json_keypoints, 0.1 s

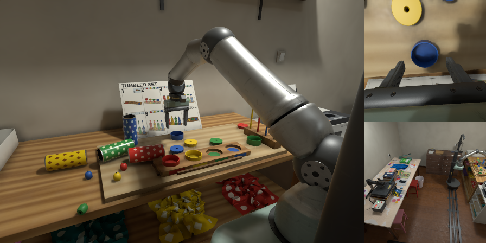R 690 34 91, 0 0 -100, 0 100 0, 81. Base. Camera -148 396 419, 86 -40 -33, -42 -91 1
{"arm": {"points": [690.4, 33.9, 210.8, 690.2, -16.9, 91.0, 690.2, 84.0, 90.7]}, "base": [0.0, 0.0, 0.000]}

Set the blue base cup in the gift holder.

{"arm": {"points": [690.0, 33.9, 209.8, 690.0, -16.9, 90.0, 690.3, 84.0, 89.7]}}
